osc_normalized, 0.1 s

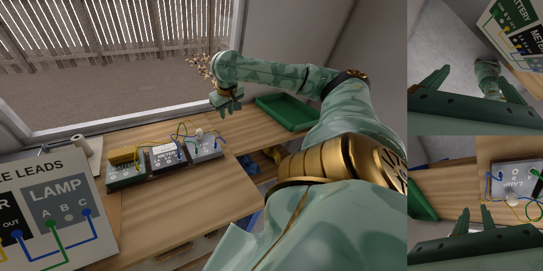R 396 -530 184, 10 -33 -94, 41 87 -26, 26. L 489 310 333, -7 0 -100, 0 -100 0, 110. Base. Head -52 41. Camera 143 -66 521, 47 -59 -65, -79 -62 0

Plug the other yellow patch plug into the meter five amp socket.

[0.012, -0.034, -0.010, 0.012, -0.021, -0.104, 0.53, 0.000, 0.000, 0.000, 0.000, 0.000, 0.000, -1.00, 0.000, 0.000, 0.000, 0.000, 0.000]
